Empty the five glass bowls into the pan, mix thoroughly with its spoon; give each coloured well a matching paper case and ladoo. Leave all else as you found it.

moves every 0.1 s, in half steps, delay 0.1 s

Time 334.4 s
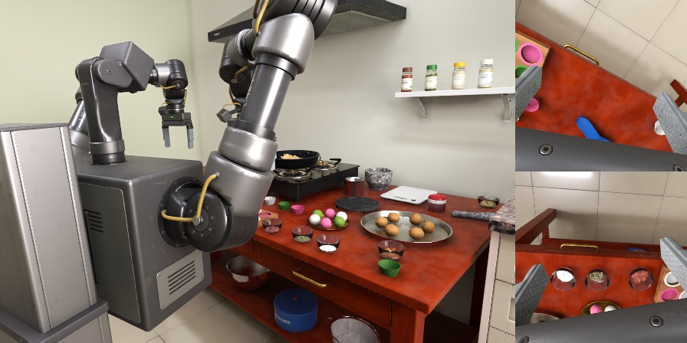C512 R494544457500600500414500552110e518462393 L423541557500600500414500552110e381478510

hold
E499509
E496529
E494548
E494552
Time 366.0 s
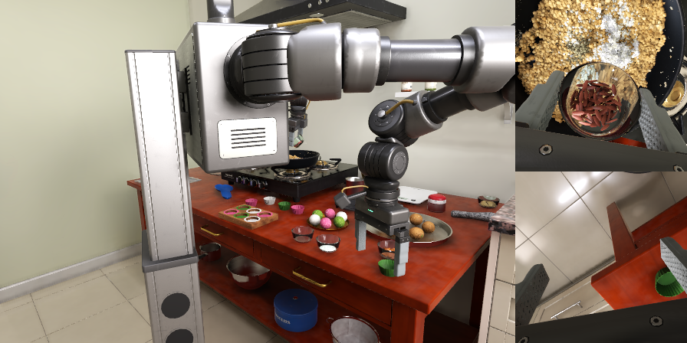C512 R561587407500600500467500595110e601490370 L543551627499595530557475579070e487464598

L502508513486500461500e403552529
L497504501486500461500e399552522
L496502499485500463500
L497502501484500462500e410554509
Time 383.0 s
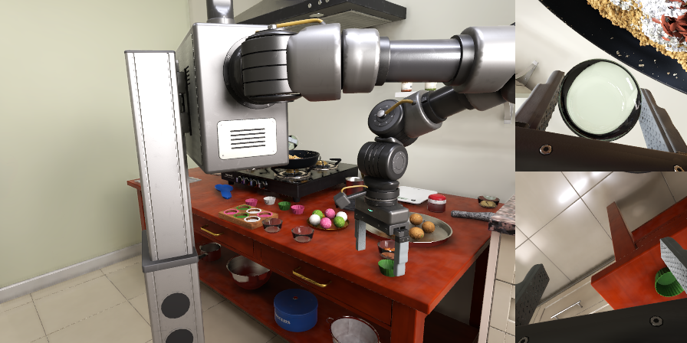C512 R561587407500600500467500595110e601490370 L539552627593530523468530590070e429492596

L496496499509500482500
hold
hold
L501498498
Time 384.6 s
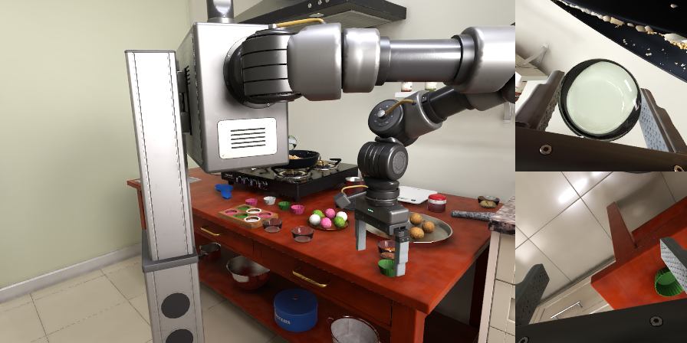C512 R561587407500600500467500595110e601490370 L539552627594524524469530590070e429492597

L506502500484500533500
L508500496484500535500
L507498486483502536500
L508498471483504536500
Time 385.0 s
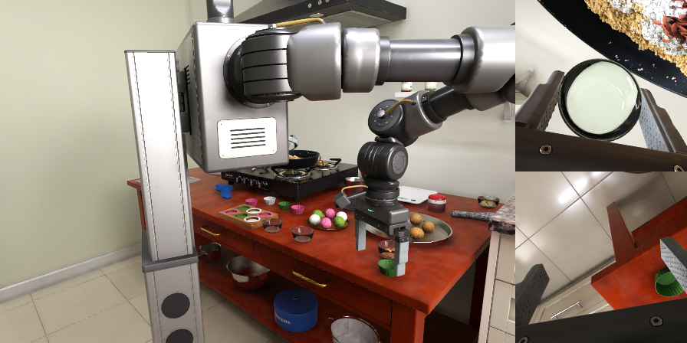C512 R561587407500600500467500595110e601490370 L541552627586547519463533587070e428490596

L509494444487504538500
L510490419489506537500
L514488399492508535500
L520492388494510534500
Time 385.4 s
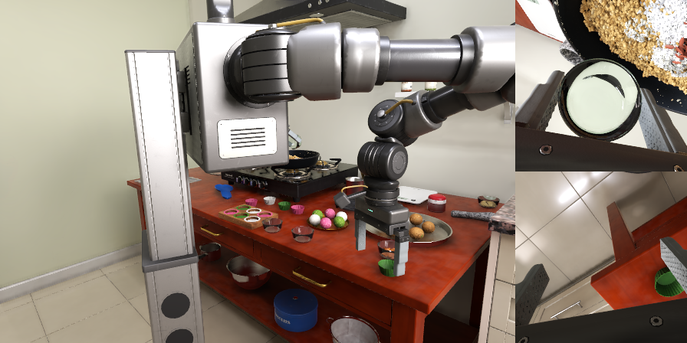C512 R561587407500600500467500595110e601490370 L543550614571569511457530585070e434488598

L528496389495512532500
L535500389495512532500
L539504391495510532500
L541506389495510532500e641474509
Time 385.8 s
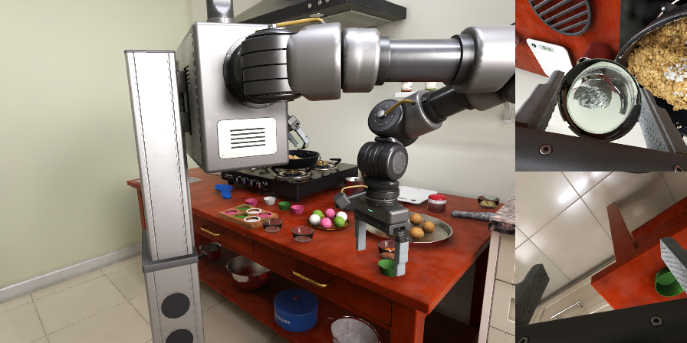C512 R561587407500600500467500595110e601490370 L549549592555584504458524587070e455486603

L544504393496510530500e649464497
L544502393498510531500e654458484
L542504392496510530500e653458469
L542502394495510532500e647444456
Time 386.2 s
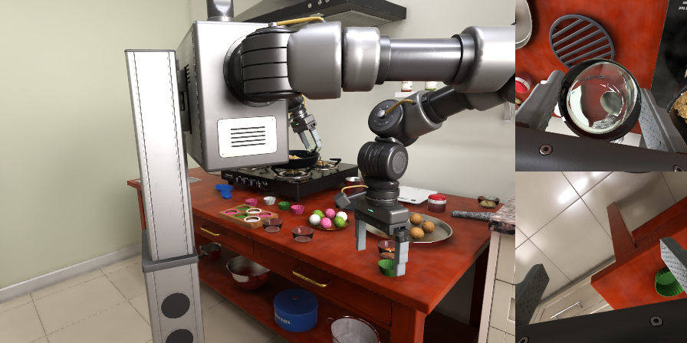C512 R561587407500600500467500595110e601490370 L558550569535594498459517590070e486478600

L541502396495510532500e641438442
L538502397496510530500e633448430
L533508393496510530500e625464423
L528514391495510532500e617468414
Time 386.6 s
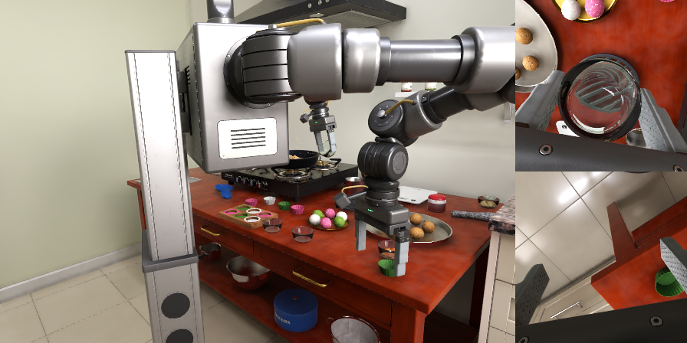C512 R561587407500600500467500595110e601490370 L567550547512599493462511592070e515467586

L514526393495510532500e608486409
L503536395495510532500e596510413
L487548400495510532500e583532421
L474556406495510532500e574546422
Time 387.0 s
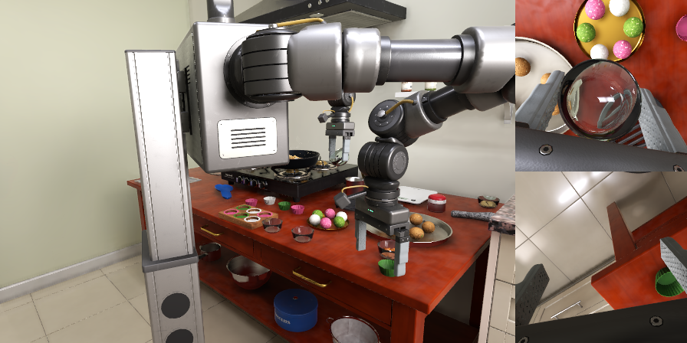C512 R561587407500600500467500595110e601490370 L569557525488599490467505594070e536468568

L464562409495510532500e564552427
L460564414494510530500
L459566418494510530500
L459566418494510530500
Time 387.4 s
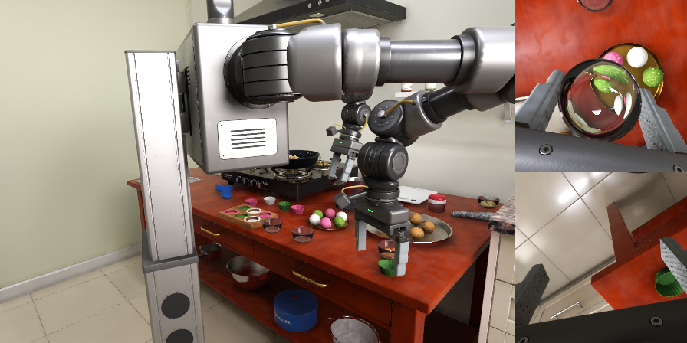C512 R561587407500600500467500595110e601490370 L561570506465593488474502596070e548481552

L459564418496510528500
L459564418496508528500
L457564417496508530500
L458566420496510528500
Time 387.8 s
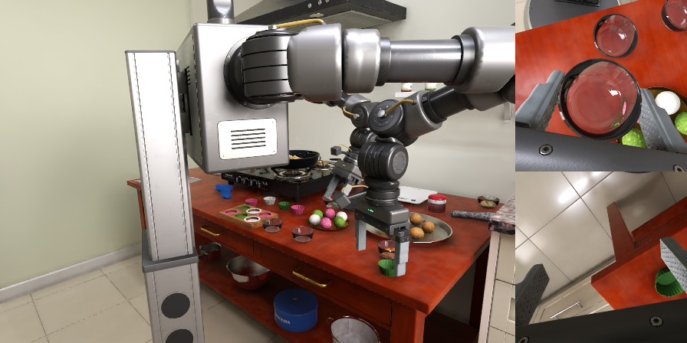C512 R561587407500600500467500595110e601490370 L553584488445582489480500598070e556496533

L466568429496508524500e513566392
L471570443497506520500
L484570467498504512500
L494564487
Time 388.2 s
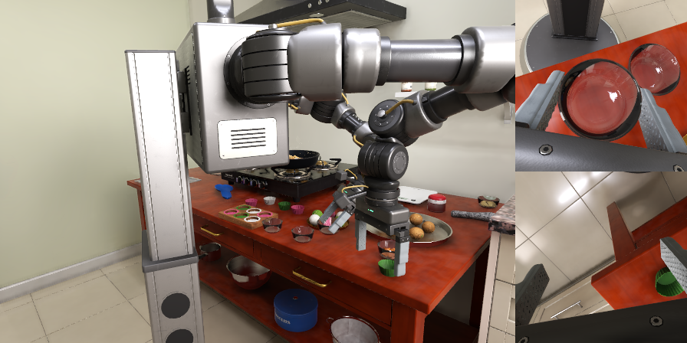C512 R561587407500600500467500595110e601490370 L546598475430571490485499599070e556510512

L500548500
L501530503501500498522
L501514503
hold
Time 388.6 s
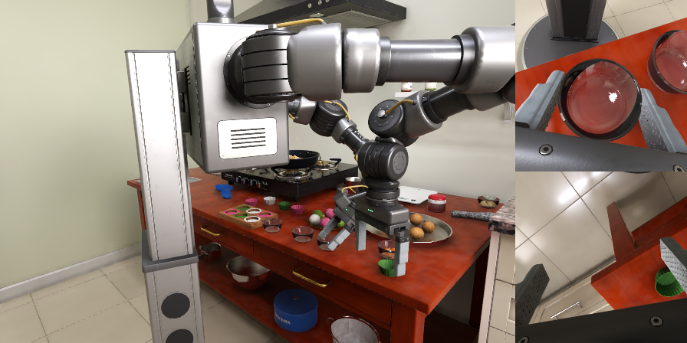C512 R561587407500600500467500595110e601490370 L546608474430571490486499599074e555515507

L500500500
hold
hold
hold
hold
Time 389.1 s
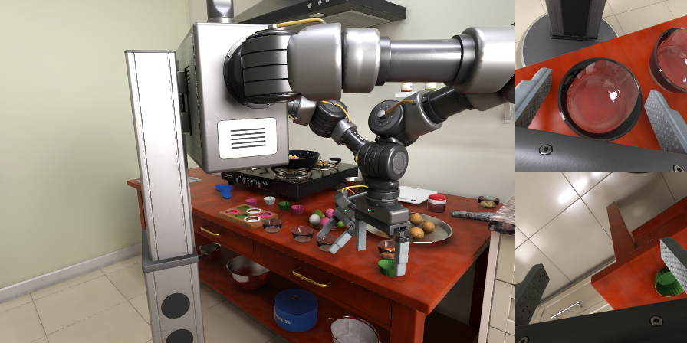C512 R561587407500600500467500595110e601490370 L546608474430571490486499599092e555515507

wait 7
L508488501
L518474502
L536452506497500501500
L547438506498500499500
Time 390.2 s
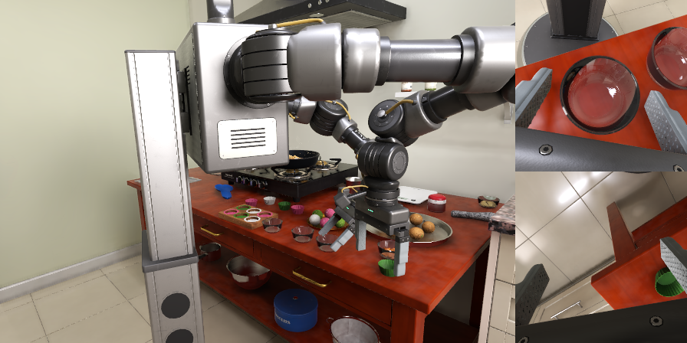C512 R561587407500600500467500595110e601490370 L548604475430571490486499599092e556511506

L549444505494506492500
L537462504489514483500
L525482502485518478500
L516496502483520475500
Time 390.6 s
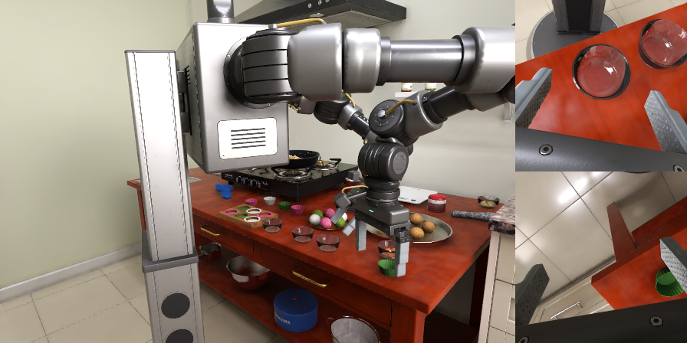C512 R561587407500600500467500595110e601490370 L558594475436576490492506600092e558502510

L513504498483522475500
L514504496484522473500e497474544
L514502496484522473500
L512502496484520473500
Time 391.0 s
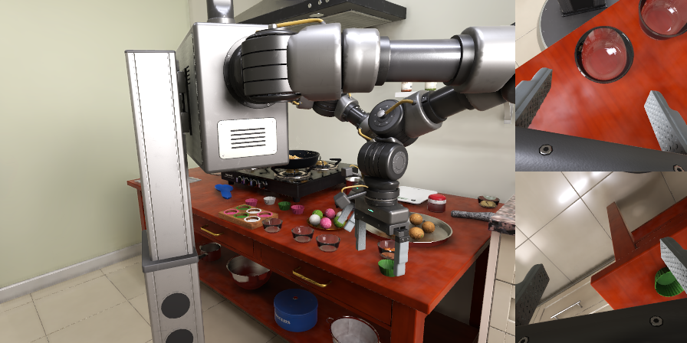C512 R561587407500600500467500595110e601490370 L561594475449586490510518598092e558497519

L514502496484520473500
L514502496484522473500
L514500496484522473500
L514500496484522473500
